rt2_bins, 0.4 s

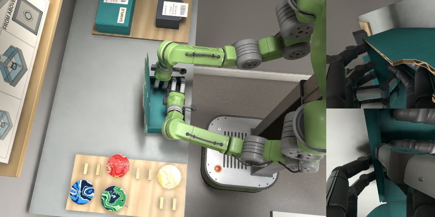R 515 -120 35, 16 1 -99, -3 100 0, 10, tips 18 -13 145, 18 13 142, -18 14 144, -18 -12 145. L 447 -102 59, 5 -92 -39, 24 39 -89, 35, tips 18 21 147, 18 -30 147, -18 -20 146, -18 21 146. Base. Camera 443 458 1287, 3 -34 -94, -100 -9 0

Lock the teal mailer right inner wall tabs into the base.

0 128 129 128 128 128 128 255 128 129 127 128 125 128 128 127 128 128 129 127 128 128 128 128 128 128 215 128 128 128 128 128 128 128 128 128 128 128 128 128 128 128
